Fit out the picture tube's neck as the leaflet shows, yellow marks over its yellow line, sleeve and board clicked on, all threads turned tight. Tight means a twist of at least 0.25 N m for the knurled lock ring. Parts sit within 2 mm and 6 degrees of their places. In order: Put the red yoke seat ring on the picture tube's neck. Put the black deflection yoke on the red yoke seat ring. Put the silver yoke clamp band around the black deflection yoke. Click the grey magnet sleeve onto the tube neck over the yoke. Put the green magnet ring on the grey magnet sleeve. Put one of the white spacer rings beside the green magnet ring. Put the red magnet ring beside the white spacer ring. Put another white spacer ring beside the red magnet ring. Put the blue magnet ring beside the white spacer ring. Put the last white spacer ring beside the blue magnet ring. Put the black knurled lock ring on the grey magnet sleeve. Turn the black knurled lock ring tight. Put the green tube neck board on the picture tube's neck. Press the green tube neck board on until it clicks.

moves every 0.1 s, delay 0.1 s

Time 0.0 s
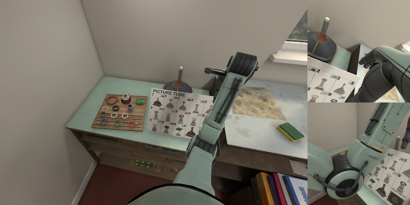C546 R578616381500600500544500590115t519487648i527625649m505626650r484626645e543628310

hold
Rm500498500
Ri497500500m500477498r500488501
Ri495500500m501448482r500451492
Ri493500499m502435455r502430465
Rm502453450r503440438
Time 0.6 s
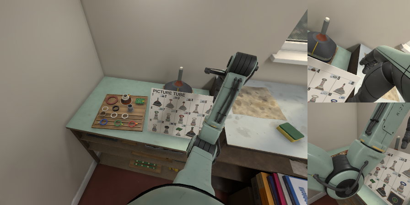C546 R578616381500600500544500590092t519487648i522623649m506573631r483577636e543628310

Rm502479464r504472444
Rm501495485r501494469
Rm501498492
Rm500500494
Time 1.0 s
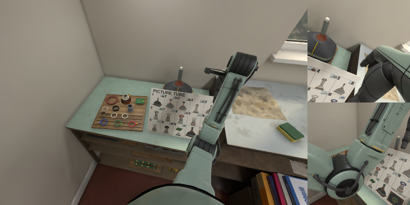C546 R578616381500600500544500590080t520487647i520621650m508552594r487549581e543628310

B502500503
B507500511
B514500523
R499501503 B520501534
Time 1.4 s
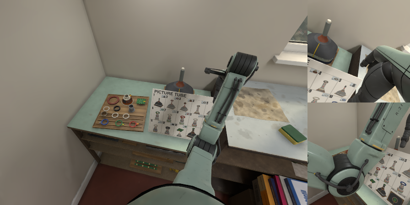C546 R578615382500600500544500590080t520487647i520621650m508553590r486548580e543628311

B526501544
B531501550
B534502556
B536502561
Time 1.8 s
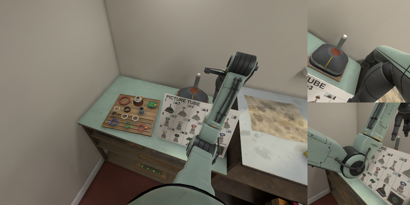C546 R578616382500600500544500590080t520487647i520621650m508553590r486548580e543628310

R498501501 B537502561
B537502559
B535502557
R500499499 B531502551
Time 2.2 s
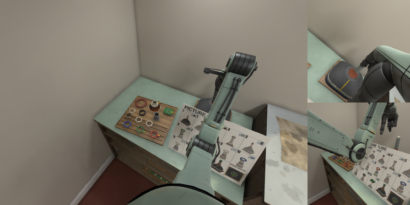C546 R578616381500600500544500590080t520487647i520621650m508553590r486548580e543628310

B526501543
B521501533
R501499498 B515501524
B508500513
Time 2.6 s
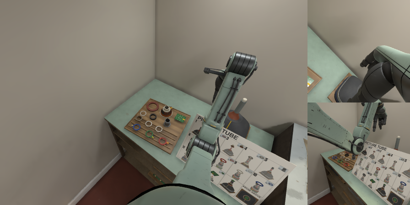C546 R578616381500600500544500590080t520487647i520621650m508553590r486548580e543628310

R501499498
hold
hold
hold
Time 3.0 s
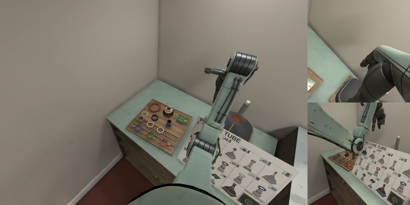C546 R578616381500600500544500590080t520487647i520621650m508553590r486548580e543628311

hold
R492507506501503501500i500501500
R482514510502506503500t500504501i500498501m500500498r500500498
R472522516502508504500m500500496r500500496
